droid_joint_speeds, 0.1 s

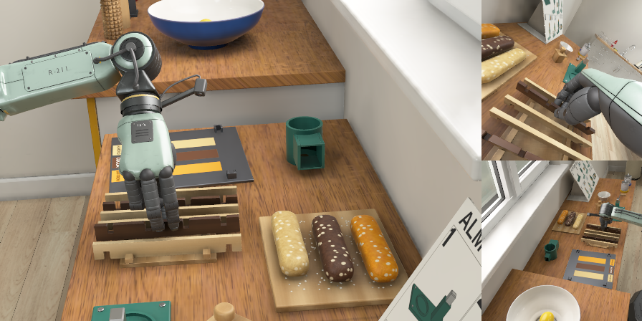R joints 10 5 95 -41 -96 86, 498 -214 856, 5 -8 -100, -20 -98 7, 3, tips 20 45 149, 31 68 150, 8 67 150, -14 50 70. Torso joints 735. Camera 384 -1215 1433, 21 88 -44, 97 -25 -4

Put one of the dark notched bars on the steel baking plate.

[-0.04, -0.01, 0.22, -0.02, -0.13, -0.18, 1.00, 0.000, 0.000, 0.000, 0.000, 0.000, 0.000, 0.000, 0.000, 0.000, 0.000, 0.008, -0.016, 0.000]
